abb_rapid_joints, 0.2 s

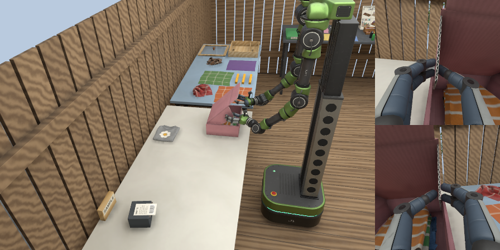R joints -6 -6 54 139 -58 -67, 522 -125 168, 99 0 15, 0 -100 0, 5, tips 0 -8 141, 12 14 146, -12 14 145. L joints -6 -4 52 139 -59 -67, 534 127 168, 99 0 16, 0 -100 0, 0, tips 0 5 141, 12 -10 145, -12 -10 145. Torso joints 828. Base. Camera 306 1863 1299, 24 -79 -56, -97 -24 -7
T_ROB_R: MoveAbsJ [-6.2,-6.5,53.8,138.9,-58.5,-66.8], vmax, fine, tool0;
T_ROB_R: g_MoveTo 5.2;
T_ROB_R: Set_thumb [0.0,-8.4,141.5];
T_ROB_R: Set_index [11.5,14.4,145.5];
T_ROB_R: Set_middle [-11.5,13.5,144.6];
T_ROB_L: MoveAbsJ [-5.7,-4.4,51.5,139.0,-59.0,-66.8], vmax, fine, tool0;
T_ROB_L: g_MoveTo 0.0;
T_ROB_L: Set_thumb [0.0,5.1,141.3];
T_ROB_L: Set_index [11.5,-10.2,144.9];
T_ROB_L: Set_middle [-11.5,-10.5,144.7];
Set_torso [828.0];
Set_base [0.0,0.0,0.0];

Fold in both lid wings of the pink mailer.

T_ROB_R: MoveAbsJ [-5.2,-12.5,61.3,134.4,-55.8,-65.0], vmax, fine, tool0;
T_ROB_R: g_MoveTo 15.5;
T_ROB_R: Set_thumb [0.0,-15.8,143.5];
T_ROB_R: Set_index [11.5,18.8,146.1];
T_ROB_R: Set_middle [-11.5,19.5,145.6];
T_ROB_L: MoveAbsJ [-5.7,-4.3,51.5,138.7,-59.1,-66.4], vmax, fine, tool0;
T_ROB_L: Set_thumb [0.0,-2.7,137.4];
T_ROB_L: Set_index [11.5,-2.0,141.4];
T_ROB_L: Set_middle [-11.5,-3.7,142.3];
Set_base [0.0,-0.1,0.0];
